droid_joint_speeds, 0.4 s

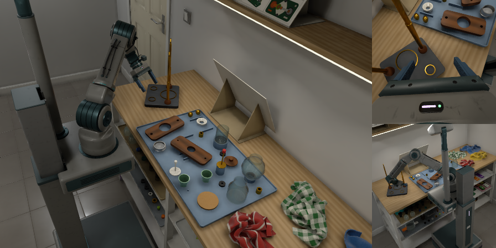R joints -42 50 20 86 -51 79 -34, 463 352 127, 31 -58 -75, -88 -47 0, 102. Torso joints 601. Base. Camera -140 -964 1024, 43 65 -63, 86 -51 7

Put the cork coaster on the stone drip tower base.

[0.27, -0.49, 0.00, 0.53, 0.75, 0.05, 0.66, 0.08, 0.000, 0.000, 0.000, 0.002]
